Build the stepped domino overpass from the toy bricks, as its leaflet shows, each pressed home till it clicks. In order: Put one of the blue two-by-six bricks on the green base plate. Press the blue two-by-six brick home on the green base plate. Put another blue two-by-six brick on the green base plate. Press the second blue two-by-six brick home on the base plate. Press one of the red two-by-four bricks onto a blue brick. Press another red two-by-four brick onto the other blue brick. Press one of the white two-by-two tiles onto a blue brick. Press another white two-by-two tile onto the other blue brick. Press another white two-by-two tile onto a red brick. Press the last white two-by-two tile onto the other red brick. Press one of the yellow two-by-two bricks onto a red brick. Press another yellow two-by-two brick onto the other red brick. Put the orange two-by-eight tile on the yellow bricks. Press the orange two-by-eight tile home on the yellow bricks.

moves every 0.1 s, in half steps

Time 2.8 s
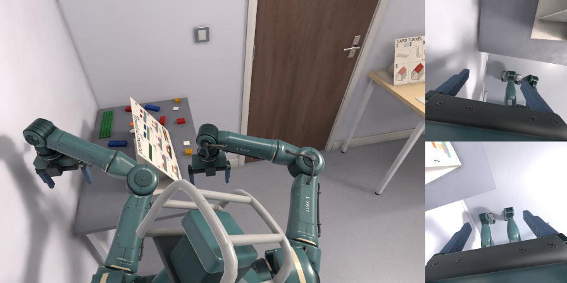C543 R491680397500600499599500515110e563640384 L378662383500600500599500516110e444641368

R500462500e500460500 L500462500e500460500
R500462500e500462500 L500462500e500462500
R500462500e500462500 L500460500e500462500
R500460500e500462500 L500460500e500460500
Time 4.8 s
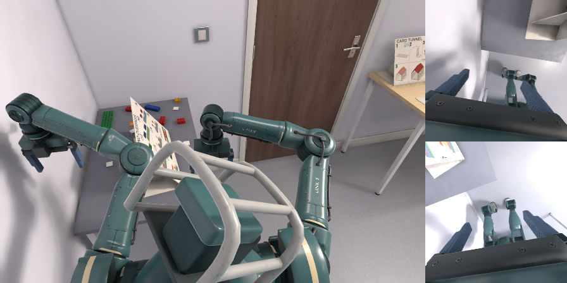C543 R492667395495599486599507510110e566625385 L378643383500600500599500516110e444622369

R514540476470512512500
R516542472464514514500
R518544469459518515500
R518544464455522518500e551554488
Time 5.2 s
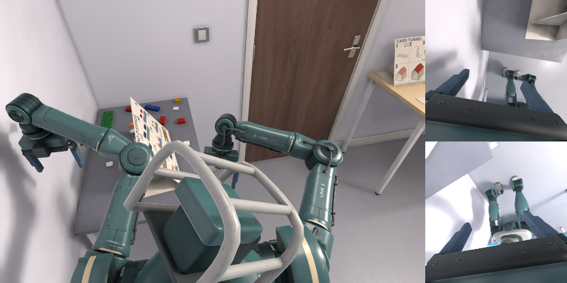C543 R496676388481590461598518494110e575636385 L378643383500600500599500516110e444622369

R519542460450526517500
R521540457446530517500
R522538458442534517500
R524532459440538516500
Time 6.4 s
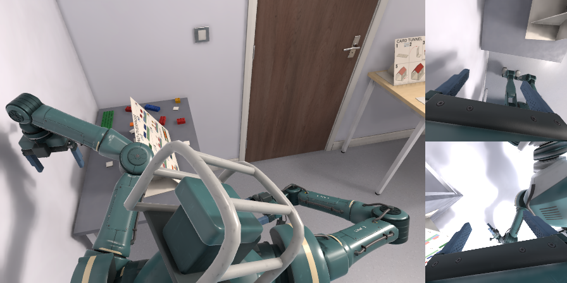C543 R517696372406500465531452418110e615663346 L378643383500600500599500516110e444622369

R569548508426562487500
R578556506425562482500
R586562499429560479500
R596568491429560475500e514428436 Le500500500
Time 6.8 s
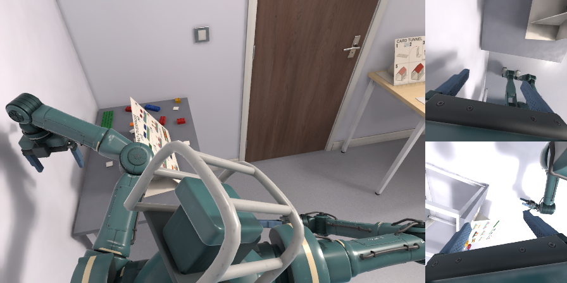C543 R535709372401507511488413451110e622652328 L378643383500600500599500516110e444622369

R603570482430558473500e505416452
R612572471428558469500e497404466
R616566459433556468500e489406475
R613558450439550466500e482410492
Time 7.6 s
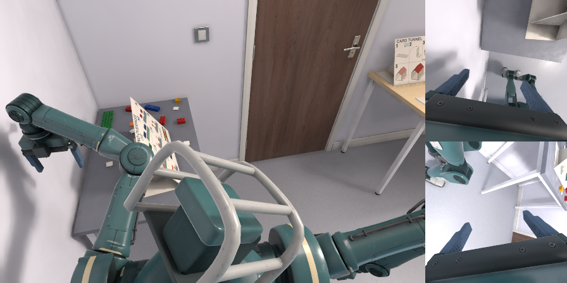C543 R583730350447577536449437559110e615615322 L378643383500600500599500516110e445622369

R594504430455536467500e459438534
R586496432459532467500e458446540
R576490438464528470500e459456543
R568484443468526472500e460464541
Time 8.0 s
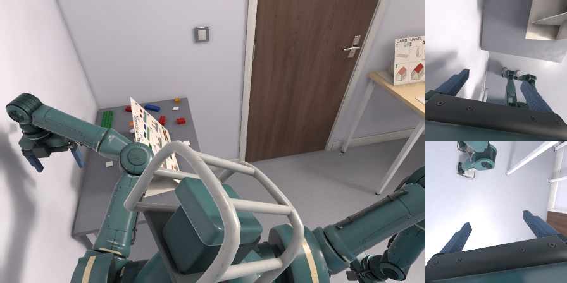C543 R601728336475595521455470584110e606603331 L378643383500600500599500516110e444622369

R560480449471522474500e462470541
R551478456475518476500e466476538
R541480461480516479500e470482531
R532482470484514484500e473488526
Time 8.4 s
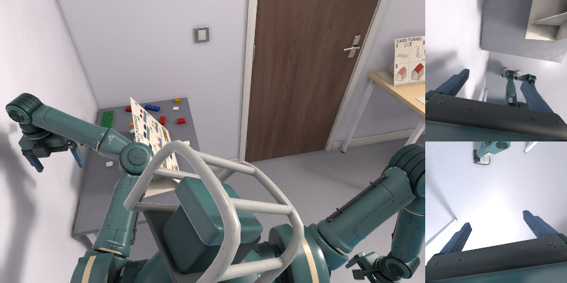C543 R612724327493600506464492593110e599598339 L378643383500600500599500516110e444622369

R525484477486510487500e478490522
R518488485492506490500e486494515
R511494490494504494500
hold
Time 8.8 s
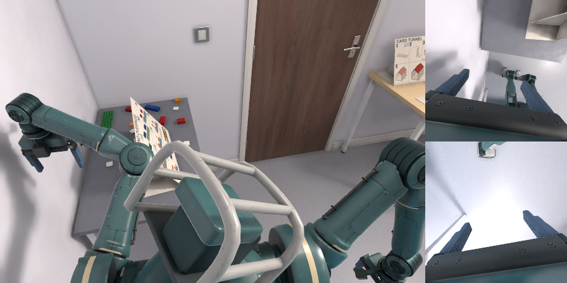C543 R615721324500600500468500595110e595596342 L378643383500600500599500516110e444622369

hold
R500500500
hold
B500499502
B500497504
B500495505
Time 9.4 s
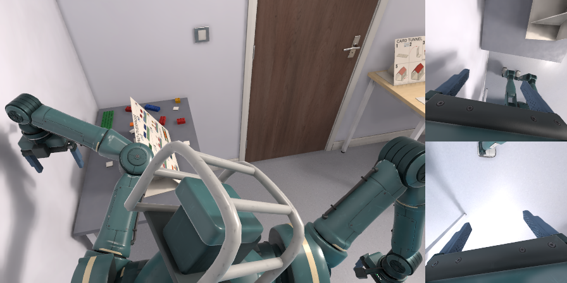C543 R615721325500600500468500595110e595596343 L378643383500600500599500516110e445622368

B500494506
B499494507
B499493509
B499491511
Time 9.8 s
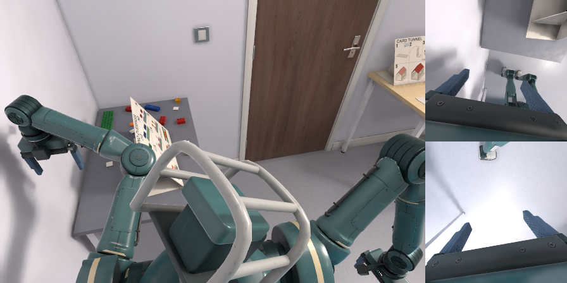C543 R617721327500600500466500594110e597596346 L379643380500600500598500518110e446622368

B500489512
B500488513
B500487515
B499486517
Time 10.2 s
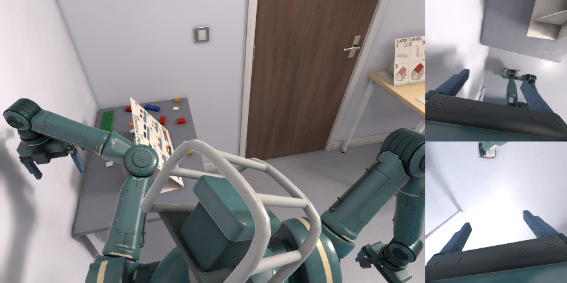C543 R621721333500600500462500592110e600596351 L381643376500600500598500522110e448622366

B499485518
B499484519
B499483521
B499481522
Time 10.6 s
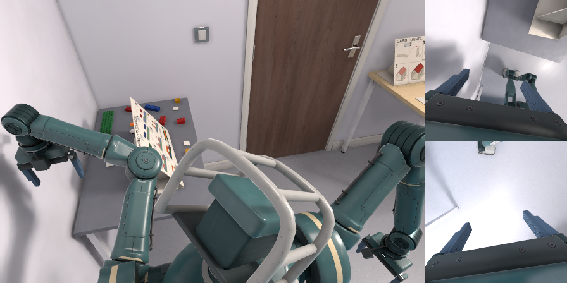C543 R625721341500600500457500590110e603596358 L383643370500600500596500528110e450622364

B499480523
B499479524
B499478526
B499477527
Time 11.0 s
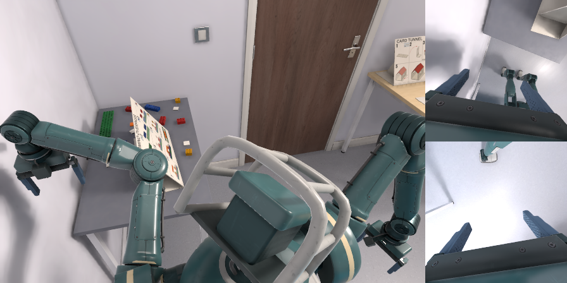C543 R630721352500600500450500587110e607596367 L386643363500600500594500535110e454622362

B499476528
B499475530
B500474531
B500473531
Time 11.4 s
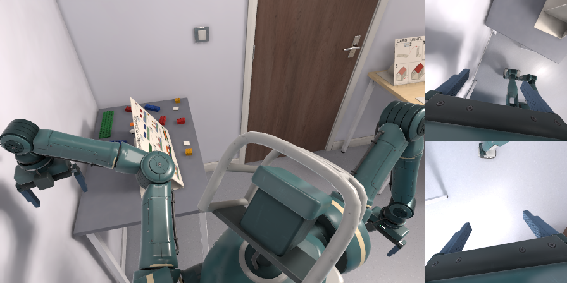C543 R635721366500600500442500582110e611596378 L391643355500600500590500543110e459622360

B499472532
B499471534
B499470536
B499469536
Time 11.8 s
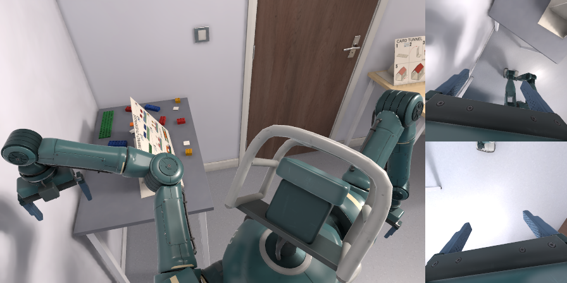C543 R639721382500600500434500576110e614596392 L398643346500600500585500552110e465622358

B499468537
B499468538
B499467539
B499466540
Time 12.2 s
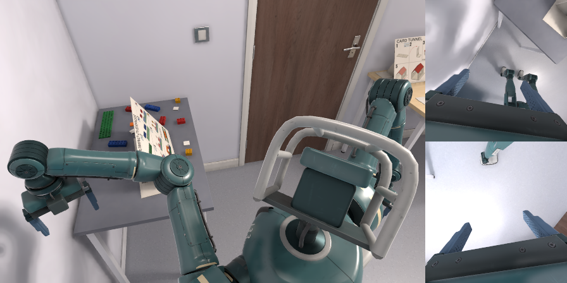C543 R642721400500600500426500568110e616596407 L406643337500600500579500561110e471622357

B499465541
B499464542
B499464542
B499463543
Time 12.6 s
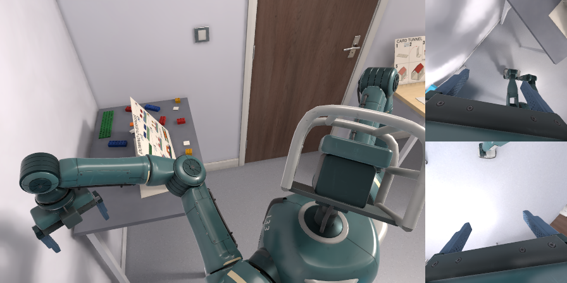C543 R643721421500600500418500558110e616596424 L417643329500600500571500571110e479622356

B499463544
B499463544
B499462545
B499461546
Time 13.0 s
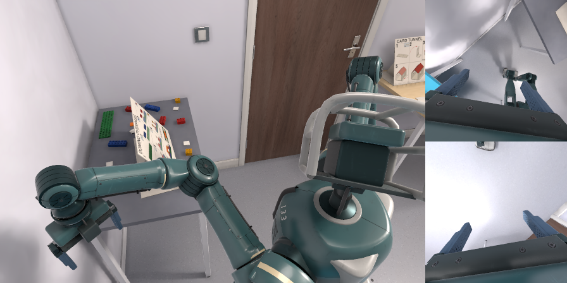C543 R640721442500600500411500546110e613596442 L429643320500600500560500580110e487622356

B499461546
B500460546
B500460546
B499460548
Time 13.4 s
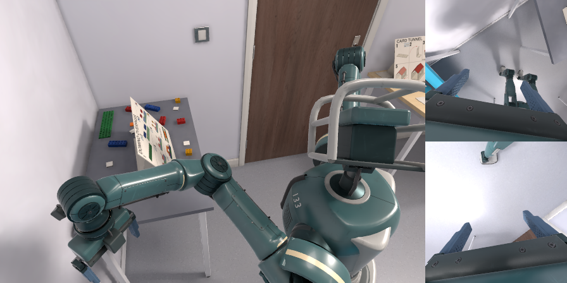C543 R635721465500600500406500533110e608596461 L442643314500600500548500587110e495622358

B499459548
B499459548
B499459548
B499459548
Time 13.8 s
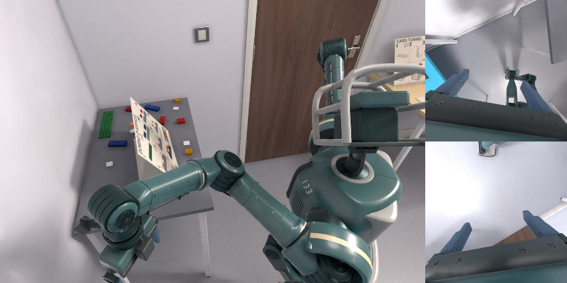C543 R626722487500600499402500519110e600596478 L457643310500600500535500594110e503622360

B499458549
B499458549
B499458549
B500458549
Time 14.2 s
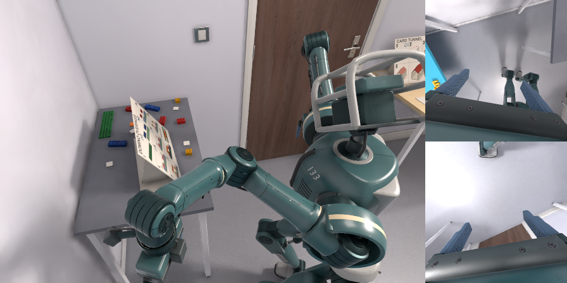C543 R614721507500600499400500504110e589596496 L473643308500600500521500598110e511622364

B500459549
B499459549
B499459549
B499459548
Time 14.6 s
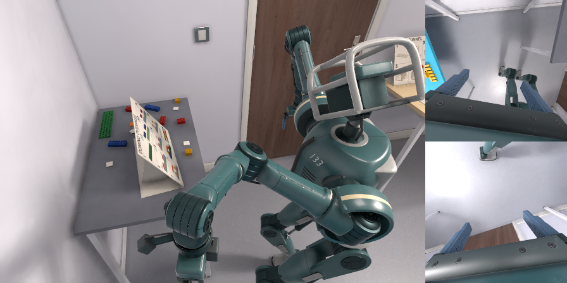C543 R599721526500600500401500490110e576596510 L489643307500600500506500600110e518622369

B499458548
B499458548
B499459548
B499460548
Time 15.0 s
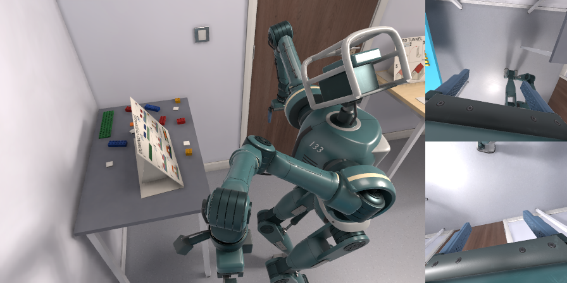C543 R581721542500600500403500475110e561596524 L505643310500600500492500600110e524622375

B499460547
B499460547
B500461546
B500461546
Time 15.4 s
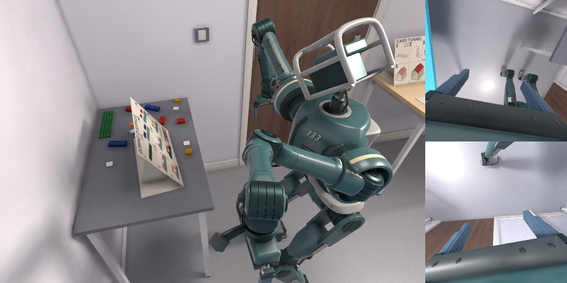C543 R562721555500600500408500462110e544596534 L520643315500600500478500597110e529622382

B499461546
B499461545
B499462544
B499464543
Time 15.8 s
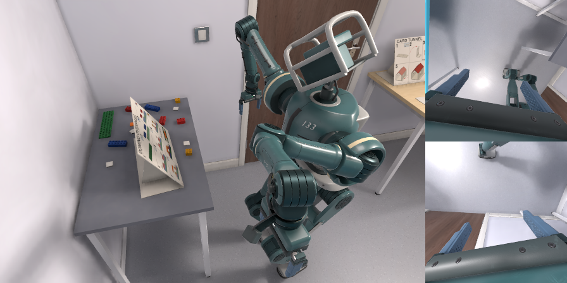C543 R542721565500600500414500449110e527596541 L533643321500600500464500593110e533622389

B499464542
B499464542
B499465542
B499466541
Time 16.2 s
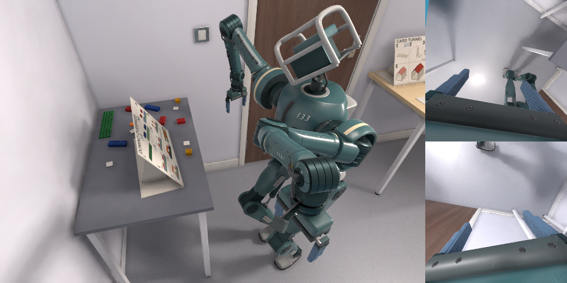C543 R522722571500600500421500439110e511596546 L544643328500600500453500588110e536622395

B499466539
B499467538
B499468538
B499469537
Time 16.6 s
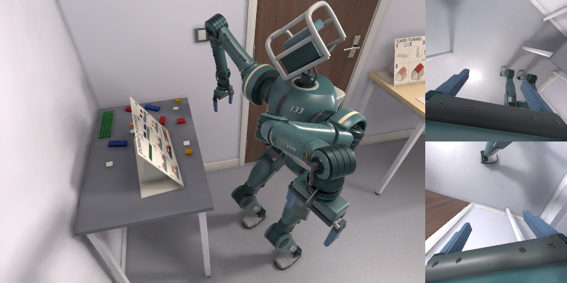C543 R504721575500600500429500430110e495596549 L554643336500600500443500582110e538622402

B499470535
B499470535
B499471534
B499472533
